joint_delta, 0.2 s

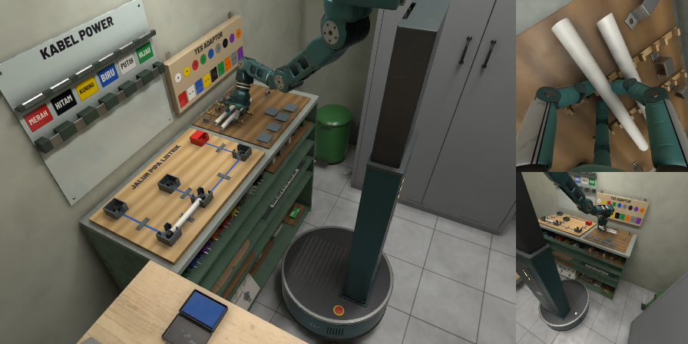R joints 25 37 49 31 -100 32, 584 -146 879, 37 -2 -93, 44 -88 19, 25, tips 0 -21 152, 20 11 152, -16 9 151. Torso joints 773. Base. Camera -208 988 1823, 38 -62 -68, -88 -47 -6

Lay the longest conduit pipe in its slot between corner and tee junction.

R504492559507456517483t500508497i490494496m504497498 B500500500
